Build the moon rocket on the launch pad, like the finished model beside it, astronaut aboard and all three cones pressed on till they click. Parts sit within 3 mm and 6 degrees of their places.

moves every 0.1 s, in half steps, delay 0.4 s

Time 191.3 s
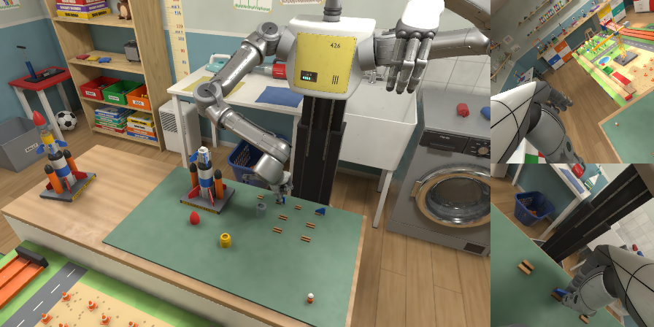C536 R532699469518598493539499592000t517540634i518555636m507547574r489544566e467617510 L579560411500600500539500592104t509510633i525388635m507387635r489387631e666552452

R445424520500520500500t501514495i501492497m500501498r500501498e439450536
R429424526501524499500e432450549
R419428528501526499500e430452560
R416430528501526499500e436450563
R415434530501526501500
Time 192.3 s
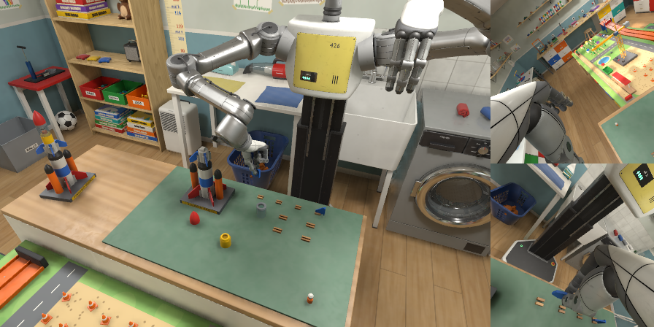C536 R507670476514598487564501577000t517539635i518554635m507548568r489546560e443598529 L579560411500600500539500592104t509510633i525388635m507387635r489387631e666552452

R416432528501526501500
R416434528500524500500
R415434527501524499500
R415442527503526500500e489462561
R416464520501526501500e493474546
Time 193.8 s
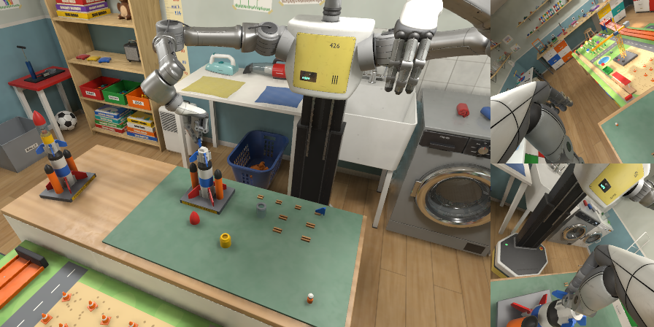C536 R458645488508598483593499537000t517539635i518554635m507548568r488547560e428577568 L579560411500600500539500592104t509510633i525388635m507387635r489387631e666552452

R503498500
R504498501
R504498501
hold
hold
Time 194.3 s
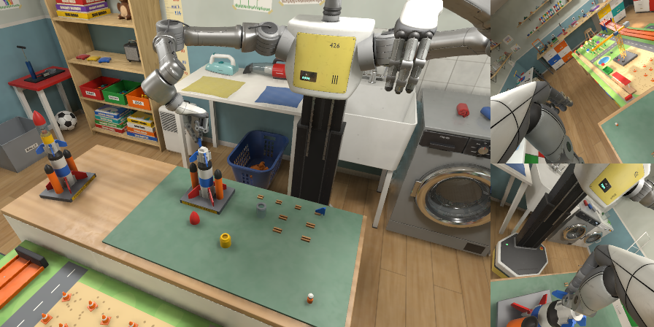C536 R458645488508598483593499537000t517539635i518554635m507548568r488547560e428577568 L579560411500600500539500592104t509510633i525388635m507387635r489387631e666552452

R504500498501504501500
R508502494503510503500
R510502493503514503500
R510502493501512501500
R506504497500508500500
R503508500
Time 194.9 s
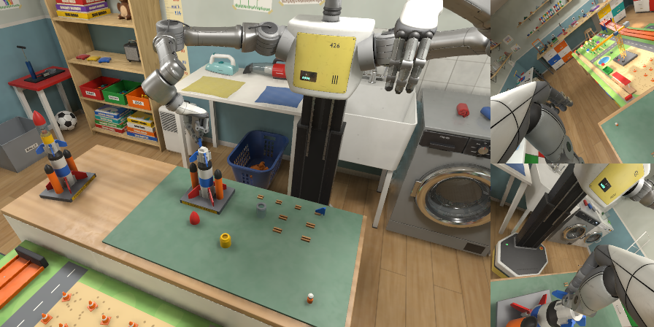C536 R458645488507598483593500536000t517539635i518554635m507548568r488547560e428577568 L579560411500600500539500592104t509510633i525388635m507387635r489387631e666552452

R503508503
R503508503
R503508503
R501508501
R501512501
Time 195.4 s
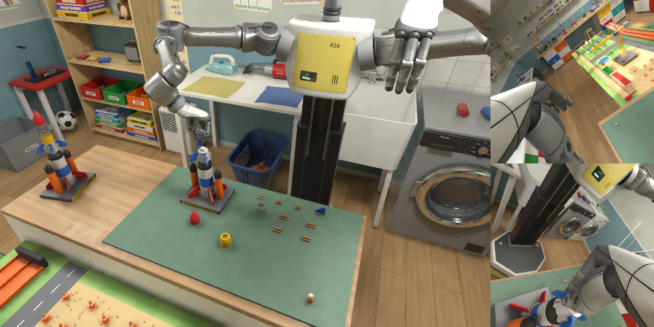C536 R460647486505599484596500528000t517539635i518554635m507548568r488547560e428577567 L579560411500600500539500592104t509510633i525388635m507387635r489387631e666552452

R501518501
R501520501
R503514500
R503506500
hold
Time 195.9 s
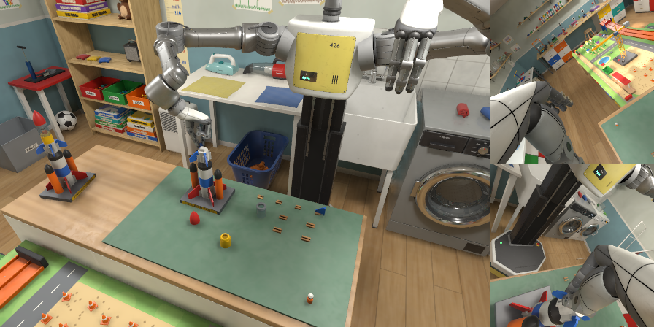C536 R460650486505599484596500529000t517539635i518554635m507548568r488547560e428579567 L579560411500600500539500592104t509510633i525388635m506387635r489387631e666552452

hold
hold
hold
Rt501508498i500497499
Rt500501500i500501500
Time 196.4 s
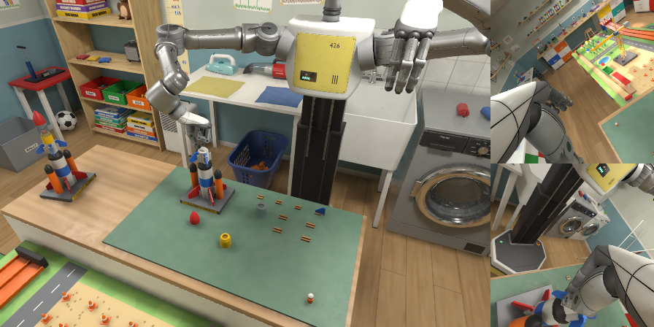C536 R460653486505599484596500529000t517539635i518554635m507548568r488547560e428580566 L579560411500600500539500592104t509510633i525388635m507387635r489387631e666552452

Rt500499500
hold
Rt500500499i500502501
Rt500500499i499503501
Rt500497499i499508502m500500501
Rt499493499i498513500m500499506r500498505
Rt499495500m500498508r501497507
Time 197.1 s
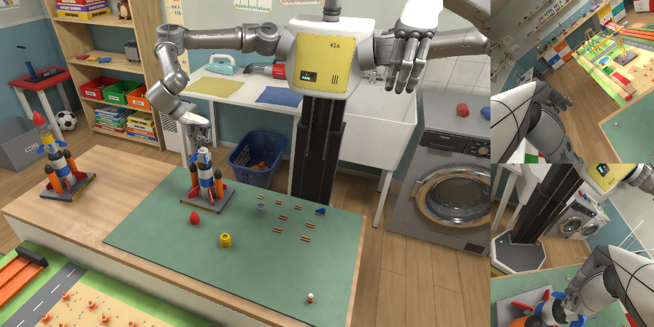C536 R460653486505599484596500529000t516536635i518554635m507548568r488547560e428580567 L579560411500600500539500592104t509510633i525388635m506387635r489387631e666552452

Rt500499500i499506499m500498505r501497507
Rt500502501i500501500m500499504r500499506
Rt500503500i500499500r500500504
Rt500503500m500500502
Rt501503500m500501502
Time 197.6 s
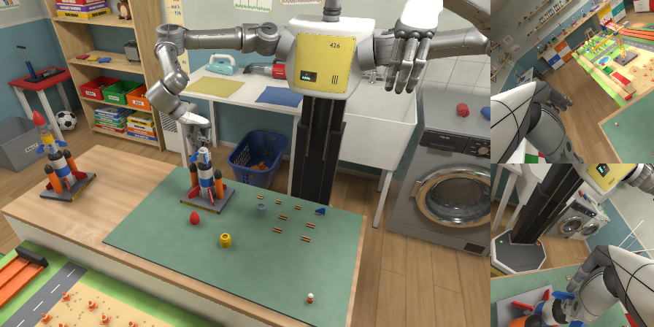C536 R460653486505599484596500529008t515531634i517564636m507547574r489544565e428580567 L579560411500600500539500592104t509510633i525388635m507387635r489387631e666552452

R500492506
R499482510m500501502
R498466514
R496454519
R515454511500496500500t500499500i500501500e501478501
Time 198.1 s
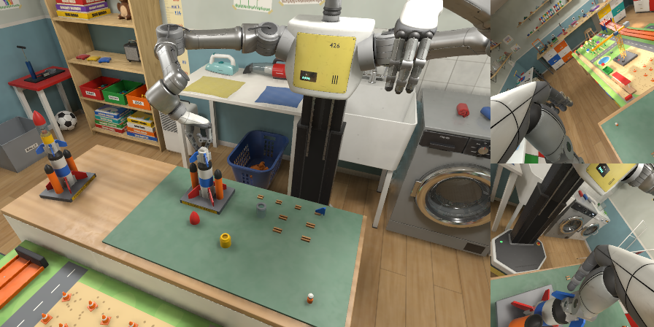C536 R460653486505599484596500529005t516535634i517566636m507546579r489544571e428580566 L579560411500600500539500592104t509510633i525388635m507387635r489387631e666552452

R548466493500488500500e505488472
R578488478500482500500e508504445
R595512469500480500500
R601530468500478500500
R599536470500476500500
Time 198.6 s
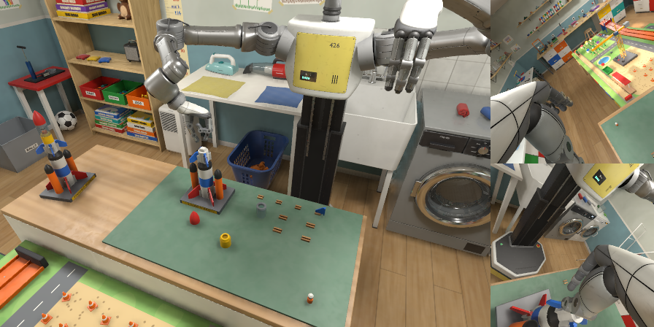C536 R461644488505598484595500530005t516535634i517566636m507547580r489544571e428576570 L579560411500600500539500592104t509510633i525388635m507387635r489387631e666552452

R600538473499476499500e524536416
R598538474499478499500e528532417
R598538471499478499500
R598538471499478499500
R597538470499478499500
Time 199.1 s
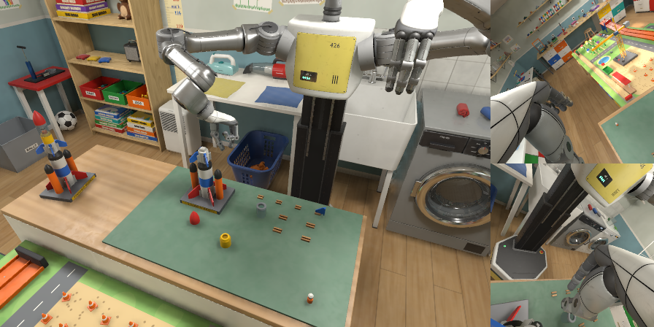C536 R485650480508599485587500548006t516535634i517566636m507547580r489544571e431581554 L579560411500600500539500592104t509510633i525388635m507387635r489387631e666552452

R597540470499478499500e555538415
R598540471499478499500e561536417
R598538471497478500500e568536418
R597538473499478499500e574538421
R595538471499478499500e580534424
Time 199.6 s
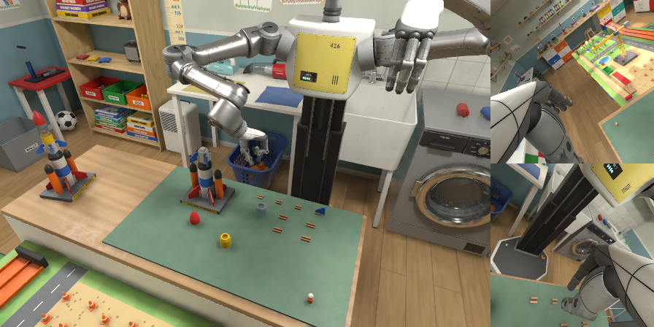C536 R510660472512599487576499565006t516535634i517566636m507547580r489544571e440591533 L579560411500600500539500592104t509510633i525388635m507387635r489387631e666552452

R595538471499476499500
R598538471497476500500
R597540473497478500500
R595542474497478500500
R590546474499478499500e607532453
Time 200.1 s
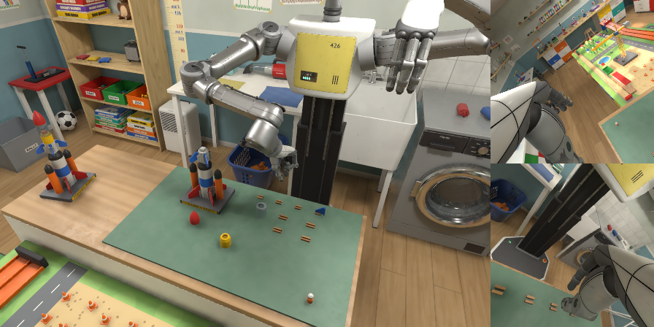C536 R535671464514598490562499579006t516535634i517566636m507547580r489544571e457599512 L579560411500600500539500592104t509510633i525388635m507387635r489387631e666552452

R583552476499478499500e610534461
R564554481497484500500e594532473
R539552490497492500500e565530487
R516536498
hold
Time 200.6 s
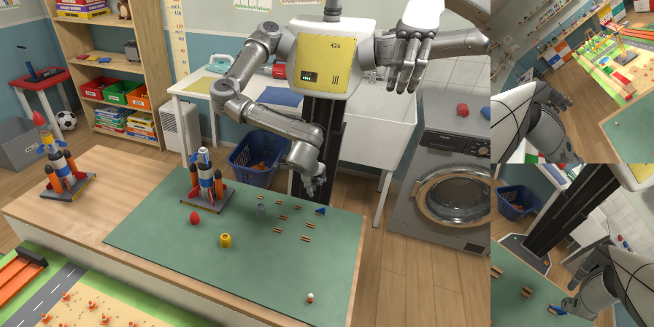C536 R559682457517598493544499590006t516535634i517566636m507547580r489544571e483608497 L579560411500600500539500592104t509510633i525388635m507387635r489387631e666552452

hold
R499498501
hold
hold
R499510501
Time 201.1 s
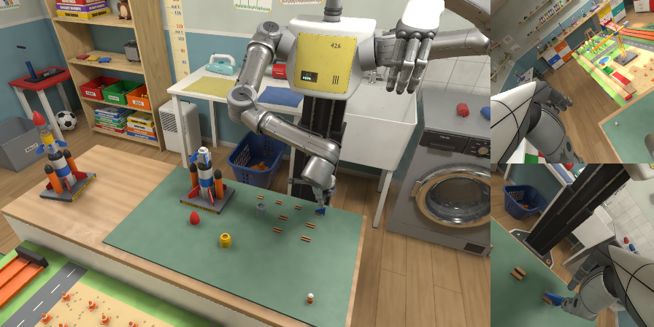C536 R567692454517598493539500592006t516535634i517566636m507547580r489544571e497614494 L579560411500600500539500592104t509510633i525388635m507387635r489387631e666552452

R497522503
R497528503
R497526503t500502500i500498500
R499522504t501506500i501494500
R499514504
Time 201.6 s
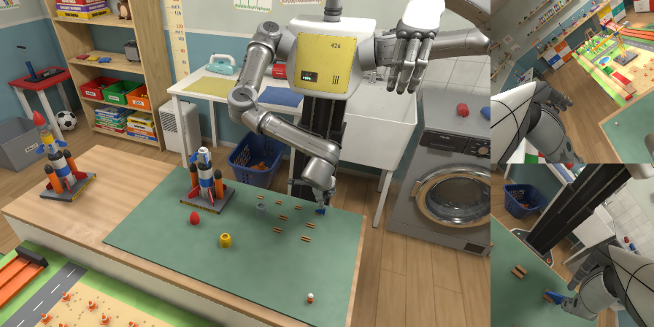C536 R567693454517598493539500592006t516535634i517566636m507547580r489544571e497615494 L579560411500600500539500592104t509510633i525388635m507387635r489387631e666552452

R500506503t501505500i501494500
Rt501505500i501494500
Rt501505500
Rt500502499i500496498
Rt501506498i501492497m500500498r500500499
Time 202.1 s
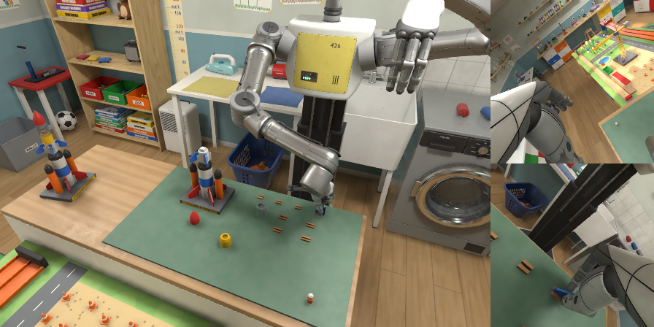C536 R567699454517598493539500592000t517540634i518561636m507547580r489544571e500619495 L579560411500600500539500592104t509510633i525388635m507387635r489387631e666552452

Rt501510496i502489495m500500496r500500497
Rt501512496i502489496
Rt501512496i502488496m500500497r500500497
Rt501511496m500500497r500500497
Rt501511496m500500497r500500497
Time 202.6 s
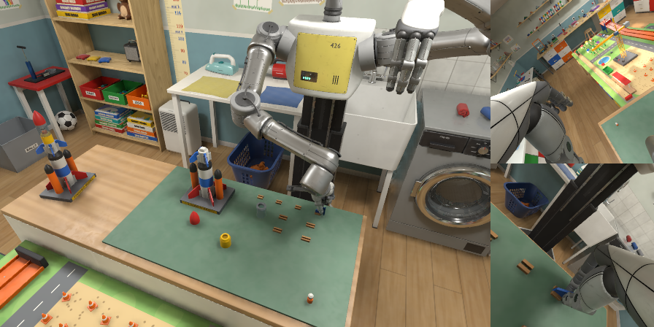C536 R567699454517598493539500592000t517542635i518558636m507547579r489544570e500619495 L579560411500600500539500592104t509510633i525388635m507387635r489387631e666552452

Rt501511496m500500497r500501497
Rt501511496m500500497r500501497
R496498504
Rt501511496m500500497r500501497
hold
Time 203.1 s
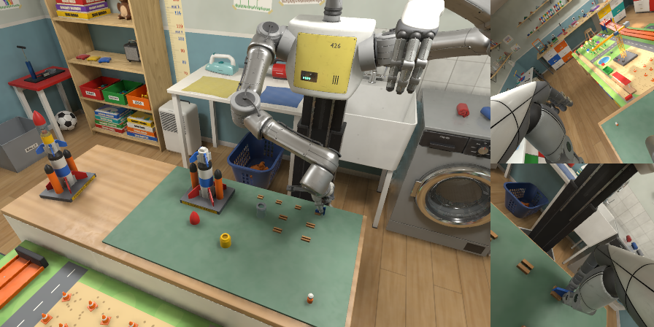C536 R567699454517598493539500592000t517543634i518558636m507547574r489544565e500619495 L579560411500600500539500592104t509510633i525388635m507387635r489387631e666552452

hold
R497484503t501511496m500501498r500501499
R496468504500502500500
R482448508500516500500e455472504
R464438515500532500500e418464517
